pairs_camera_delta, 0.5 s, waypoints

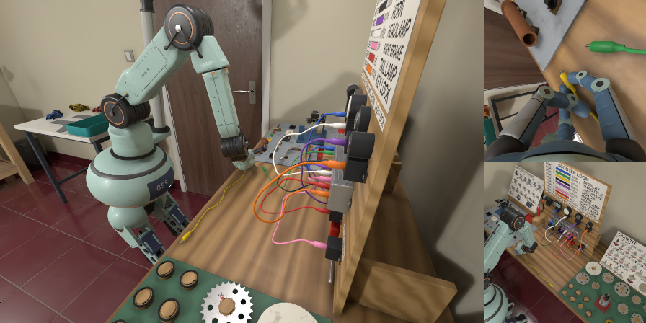R 29 14 949, 22 26 94, -17 96 -23, 20, tips 0 28 103, 12 5 147, -12 5 147. Base. Camera 1305, -4 -88 -48

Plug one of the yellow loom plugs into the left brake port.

position x=+1 y=+1 z=+2 rotation rx=+0.0 ry=+0.0 rz=+0.1 grip=-16 thumb thumb_x=+0 thumb_y=+0 thumb_z=+0 index index_x=-14 index_y=-2 index_z=-9 middle middle_x=+14 middle_y=-2 middle_z=-9
